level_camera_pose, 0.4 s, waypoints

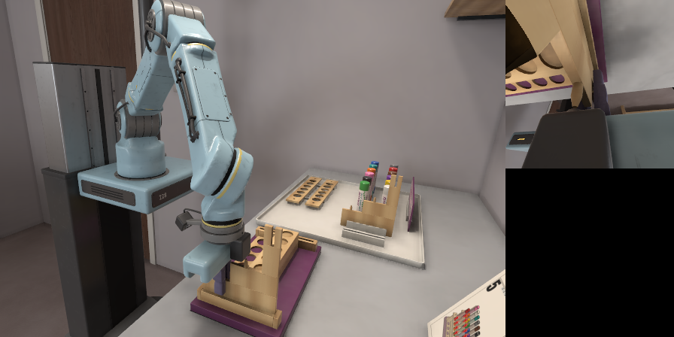R -37 326 426, 2 100 -1, -42 0 -91, 5. Base. Camera 382, 1 28 96, 100 -4 0
R491581357502600499458500409005 B500500500

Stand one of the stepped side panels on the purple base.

R491582357501600500458501409016
